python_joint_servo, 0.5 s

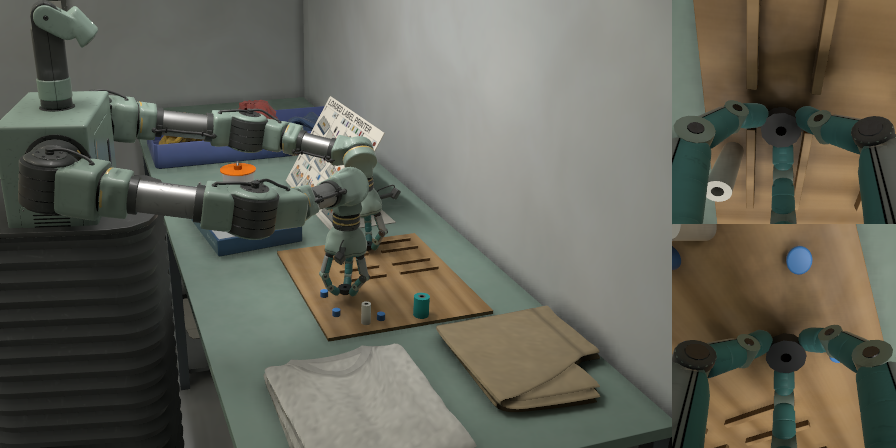R joints 81 9 -91 59 -128 101 64, 607 -53 43, 0 0 -100, -70 71 0, 26, tips 0 -19 146, 19 11 146, -19 11 146. L joints 80 15 -90 36 -122 89 -47, 695 205 29, 11 -1 -99, 73 -68 9, 26, tips 0 19 146, 20 -11 146, -17 -11 146. Torso joints 371. Base. Camera 415 -1596 866, 10 91 -40, 99 -11 0
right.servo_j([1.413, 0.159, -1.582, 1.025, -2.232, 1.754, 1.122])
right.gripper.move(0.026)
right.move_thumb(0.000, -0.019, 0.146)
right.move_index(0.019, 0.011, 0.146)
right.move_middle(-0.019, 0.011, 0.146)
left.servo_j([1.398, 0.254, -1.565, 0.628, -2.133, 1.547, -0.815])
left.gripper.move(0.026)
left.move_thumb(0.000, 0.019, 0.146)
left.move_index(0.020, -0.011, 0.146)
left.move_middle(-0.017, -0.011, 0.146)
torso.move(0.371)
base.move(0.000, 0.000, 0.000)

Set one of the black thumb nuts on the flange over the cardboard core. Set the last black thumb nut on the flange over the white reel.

right.servo_j([1.530, 0.194, -1.654, 1.116, -2.122, 1.771, 0.565])
right.gripper.move(0.011)
right.move_thumb(0.000, -0.006, 0.140)
right.move_index(0.002, 0.001, 0.137)
right.move_middle(-0.002, 0.002, 0.137)
left.servo_j([1.497, 0.298, -1.577, 0.739, -2.152, 1.688, -0.560])
left.gripper.move(0.011)
left.move_thumb(0.000, 0.006, 0.139)
left.move_index(0.003, -0.001, 0.137)
left.move_middle(-0.001, 0.000, 0.137)
base.move(0.000, 0.000, -0.001)
